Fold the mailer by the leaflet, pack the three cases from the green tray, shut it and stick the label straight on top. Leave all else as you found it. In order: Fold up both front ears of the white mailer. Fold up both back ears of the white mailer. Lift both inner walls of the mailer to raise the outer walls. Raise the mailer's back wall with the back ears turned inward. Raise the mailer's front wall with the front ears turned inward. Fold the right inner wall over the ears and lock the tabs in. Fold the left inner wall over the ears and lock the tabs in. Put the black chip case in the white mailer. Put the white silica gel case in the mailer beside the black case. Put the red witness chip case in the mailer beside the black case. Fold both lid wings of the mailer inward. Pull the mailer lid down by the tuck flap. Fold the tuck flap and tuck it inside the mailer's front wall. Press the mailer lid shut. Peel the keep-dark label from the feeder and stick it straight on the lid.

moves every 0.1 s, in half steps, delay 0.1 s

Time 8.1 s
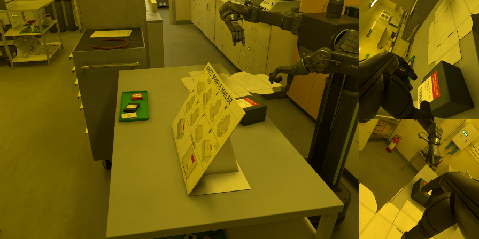C529 R575600619506597479529478407061t513490603i513589604m505538569r491534568l482534570e610578704 L596617520458591495562525425025t513486591i513435591m505463562r492466555l482468550e692587467

Rm500499495l500500490
Rr500500496l501500496
Rl500500497 B500502500
B500507499
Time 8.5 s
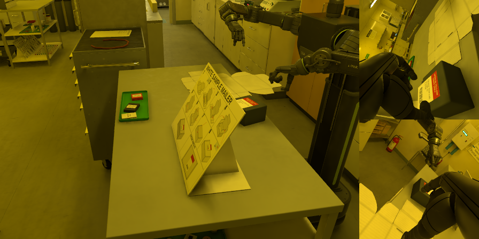C529 R575600619506597479529478407061t513489603i513589604m505537563r492534557l482532552e610578704 L596617520458591495562525425025t513486591i513435591m505463562r492466555l482468550e692587467

B499514499
B499521499
B498527498
B498532497
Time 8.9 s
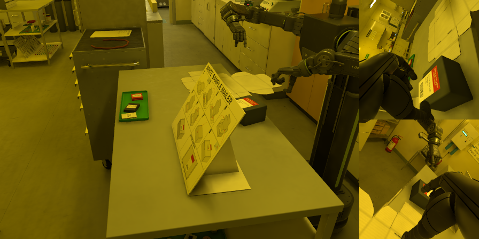C529 R577600613506597478528477407061t513489603i513589604m505537562r492534556l482533550e611578699 L597617514458591495561524425025t513486591i513435591m505463562r492466555l482468550e692587462

B498538497
B498543497
B497548497
B497552496
